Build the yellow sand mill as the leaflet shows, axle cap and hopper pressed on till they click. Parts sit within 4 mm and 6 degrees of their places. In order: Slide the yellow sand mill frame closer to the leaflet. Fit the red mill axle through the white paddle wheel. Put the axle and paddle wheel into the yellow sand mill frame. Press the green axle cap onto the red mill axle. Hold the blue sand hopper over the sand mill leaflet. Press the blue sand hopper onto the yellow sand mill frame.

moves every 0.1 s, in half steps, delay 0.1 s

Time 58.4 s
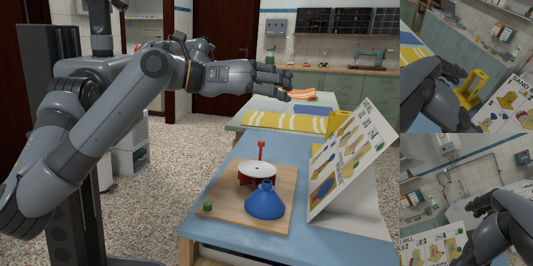C520 R532532403569543558571471436096t517487622i529606624m506607625r482607621e422580360 L546550524563545437428505431096t517513622i529394623m506393625r482393621e442529605

hold
R500494500 L500494500
R500480500e500482500 L500480500e500482500
R500464500e499464502 L500464500e500462500
R500454500e500454500 L499454502e500454500
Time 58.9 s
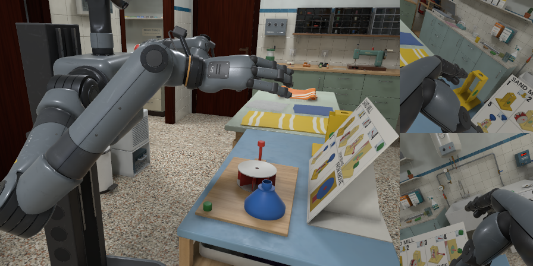C520 R532528403570543558571471436096t517487622i529606624m506607625r482607621e423575360 L546545524563545437428505431096t517513622i529394623m506393625r482393621e442525605

R497454501e501454498 L497454501e500456500
R500456500e500458500 L500458500e500458500
R500468500e497466503 L501468498e500460500
Re495484502
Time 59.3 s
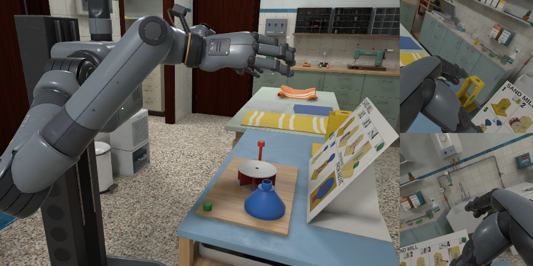C520 R532518403569543558571471436096t517487622i529606623m506607625r482607621e423566360 L546536524563545437428505431096t517513622i529394623m506393625r482393621e442516605

R500498500 L500498500
hold
hold
hold
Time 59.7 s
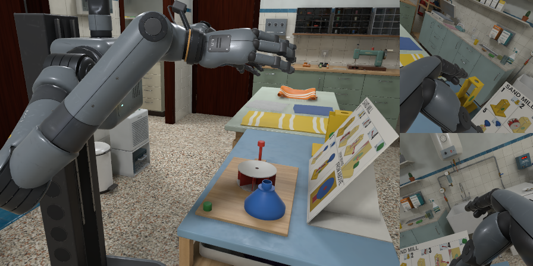C520 R532519403569543558571471436096t517487622i529606623m506607625r482607621e422566360 L546536524563545437428505431096t517513622i529394623m506393625r482393621e442515605

hold
B500500504
B500500511
B500500521
L499500502 B500500530
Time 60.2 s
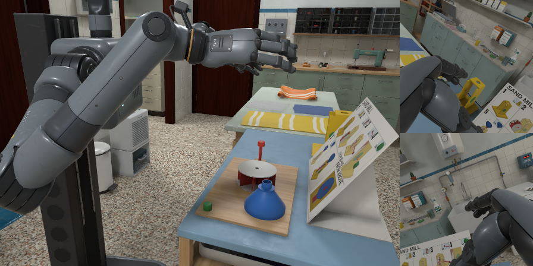C520 R535519407567543561574471439096t517487622i529606623m506607625r482607621e426566360 L544536529566545440431505428096t517513622i529394623m506393625r482393621e439515606

L498500504 B500500537
R501500503 B500500544
B500500550
B500500556
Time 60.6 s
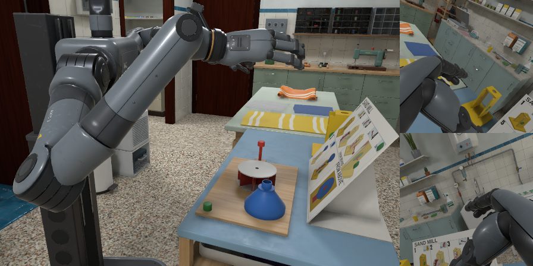C520 R543519422560543568580471448096t517487622i529606623m506607625r482607621e441566363 L537536544572545448439505421096t517513622i529394623m506393625r482393621e422516608

R499498502 L499500502 B500500562
B500500567
B500500572
B500500576
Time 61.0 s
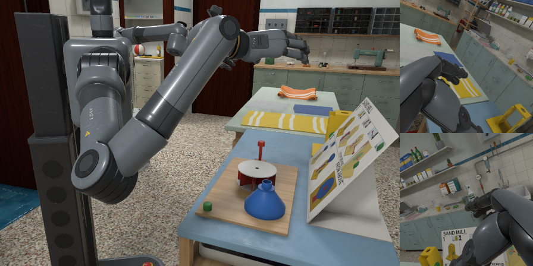C520 R552518449545543578589471465096t517487622i529606623m506607625r482607621e464566370 L522536567581545463456505410096t517513622i529394623m506393625r482393621e397516607

R500500500 B500500580
B500500582
B500500583
B500500584
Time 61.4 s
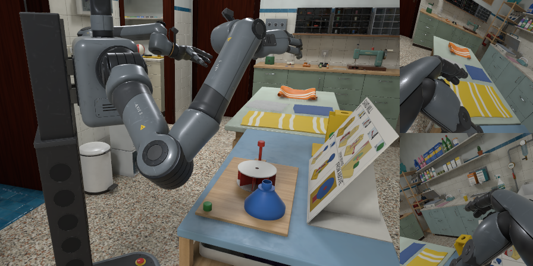C520 R555519483525543587595471487096t517487622i529606623m506607625r482607621e490566386 L498536591588545484479505402096t517513622i529394623m506393625r482393621e367516599

B500500584
R500500500 B500500584
B500500581
B500500578
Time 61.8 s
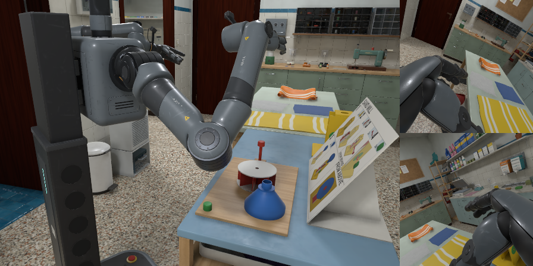C520 R549519523500543590595471514096t517487622i529606623m506607625r482607621e511566408 L465536610589545508507505400096t517513622i529394623m506393625r482393621e339516584

B500500575
B500500571
B500500566
B500500561
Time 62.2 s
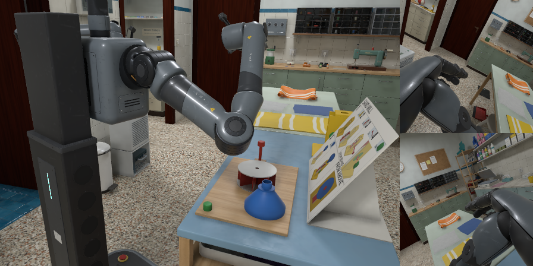C520 R539519547483543589590471531096t517487622i529606623m506607625r482607621e524566430 L440536617586545525525505403096t517513622i529394623m506393625r482393621e318516565

B500500555
R501500498 B500500547
B500500540
B500500532
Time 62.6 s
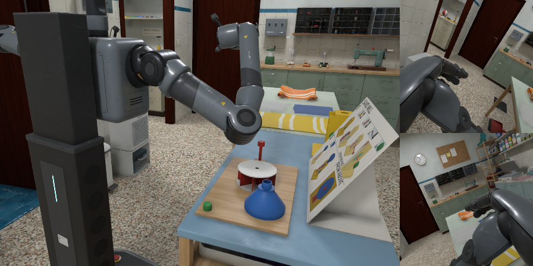C520 R528519565470543585585471545096t517487622i529606623m506607625r482607621e530566447 L419536619581545537539505408096t517513622i529394623m506393625r482393621e307516550

R501500498 L503500499 B500500525
B500500517
R502500496 L504498500 B500500509
L502498501 B503500502
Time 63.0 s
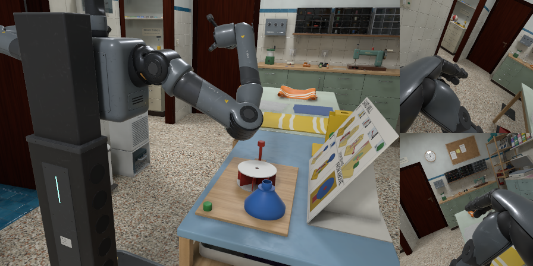C520 R523519571465543583582471549096t517487622i529606623m506607625r482607621e532566454 L412536620579545542545505411096t517513622i529394623m506393625r482393621e303515545

L500500500 B511500500
B522500499
B533500499
R504504511 B544500499
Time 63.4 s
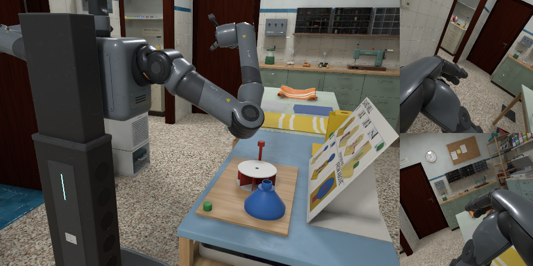C520 R526518577465542584582470549096t517487622i529606623m506607625r482607621e535566461 L415536627579544542545505411096t517513622i529394623m506393625r482393621e307515552

B553500500
B559500500
B563500500
B566500500
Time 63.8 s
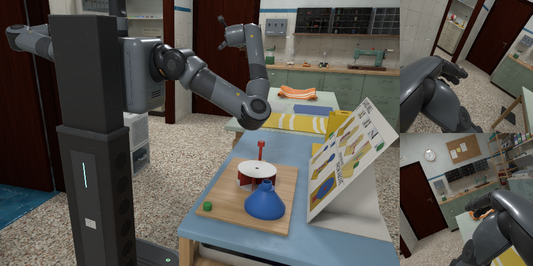C520 R537518601465543584582471549096t517487622i529606623m506607625r482607621e546566484 L426536650579545542544505411096t517513622i529394623m506393625r482393621e317515575

B565500500
B563500500
B557500500
B550500500
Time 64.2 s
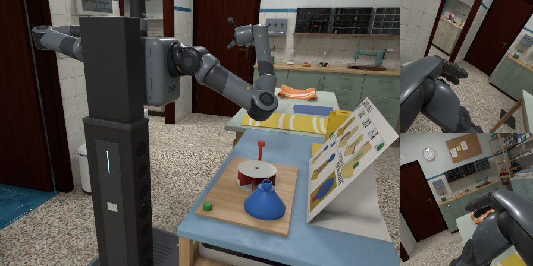C520 R550519629465543583582471549096t517487622i529606623m506607625r482607621e557566509 L438537678579545542544505411096t517513622i529394623m506393625r482393621e329515600

B542500500
B532500500
B521500500
hold
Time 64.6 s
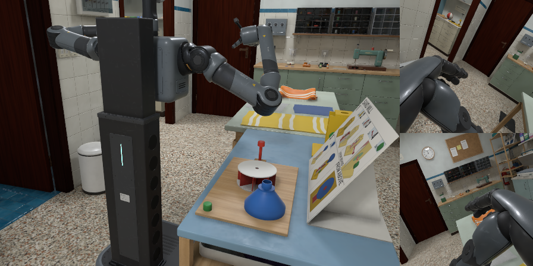C520 R555519640465543583582471549096t517487622i529606623m506607625r482607621e563566522 L444537689579545542544505411096t517513622i529394623m506393625r482393621e335515613

B502500497
B499500491
B499500482
B500500474
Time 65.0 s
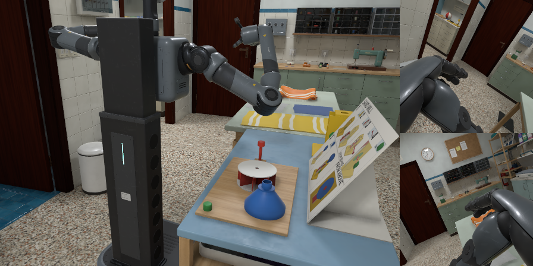C520 R556518636467543584583470547096t517487622i529606623m506607625r482607621e562566520 L446536688580545540542505410096t517513622i529394623m506393625r482393621e336515616

R504502502 L506500502 B500500467
B500500462
B500500455
B500500449
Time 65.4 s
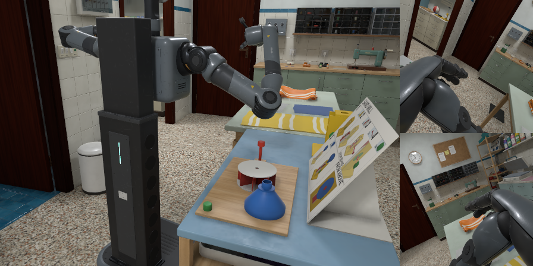C520 R566518624477543587588471538096t517487622i529606623m506607625r482607621e558566507 L462536687584545531532505405096t517513622i529394623m506393625r482393621e345515628

R501500498 B500500443
L502502501 B500500438
B500500433
L501500498 B500500428
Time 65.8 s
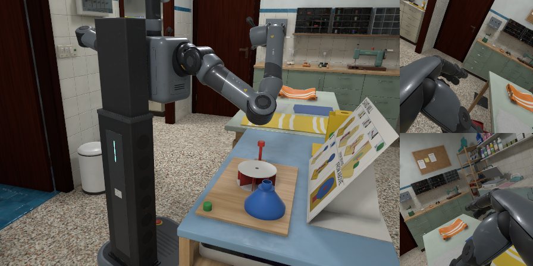C520 R577519600493543590593471521096t517487622i529606623m506607625r482607621e548566486 L487536682588545515514505401096t517513622i529394623m506393625r482393621e361515645

L501498498 B500500425
B500500421
R501500498 B500500419
B500500416
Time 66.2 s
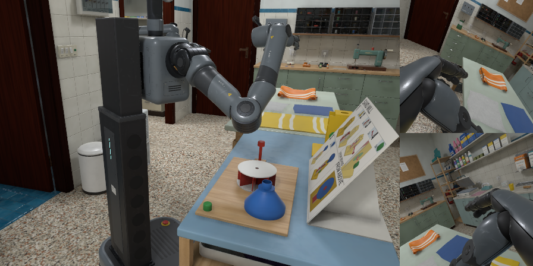C520 R586519563517543589596471496096t517487622i529606623m506607625r482607621e531566464 L521536666589545491488505401096t517513622i529394623m506393625r482393621e385515662

B500500416
B500500416
B500500415
B500500415
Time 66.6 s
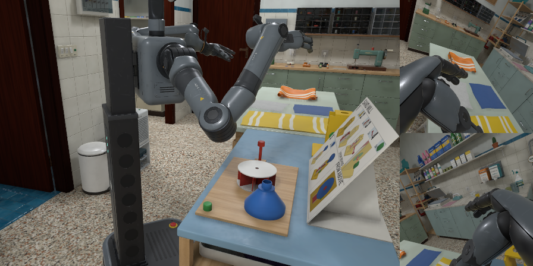C520 R585519532536543583592471475096t517487622i529606623m506607625r482607621e506566445 L544536647585545472466505406096t517513622i529394623m506393625r482393621e416515674

B500500417
B500500419
B500500422
B500500425
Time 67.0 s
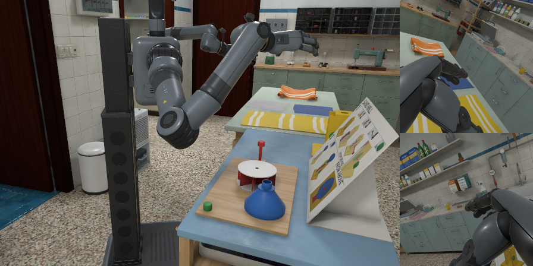C520 R575519495557543570582471451096t517487622i529606623m506607625r482607621e479566434 L567536616574545450442505419096t517513622i529394623m506393625r482393621e447515677

B500500429
B500500433
B500500438
B500500444
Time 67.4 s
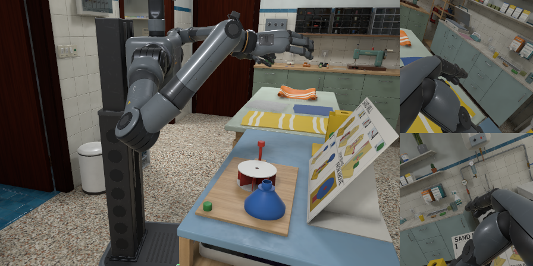C520 R563519473569543559572471437096t517487622i529606623m506607625r482607621e455566429 L577536594564545438429505430096t517513622i529394623m506393625r482393621e472515674

R501500503 L499500502 B500500450
B500500455
L499500502 B500500462
B500500469
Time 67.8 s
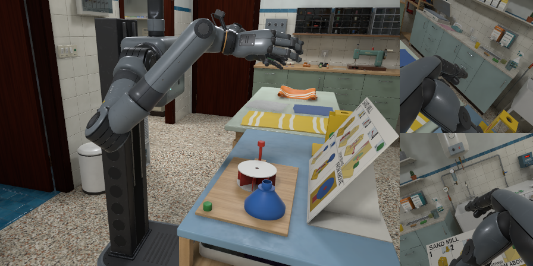C520 R552519457576543549563471428096t517487622i529606623m506607625r482607621e438566429 L581536575555545429420505441096t517513622i529394623m506393625r482393621e489515669

L499500502 B500500476
B500500483
R501500503 B500500491
L499500502
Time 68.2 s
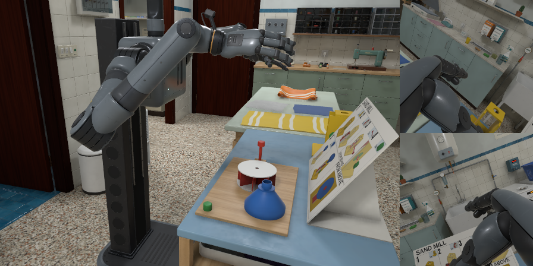C520 R547519451579543544558471424096t517487622i529606623m506607625r482607621e431566429 L582536568551545426416505445096t517513622i529394623m506393625r482393621e496515667

hold
hold
R500498500
hold
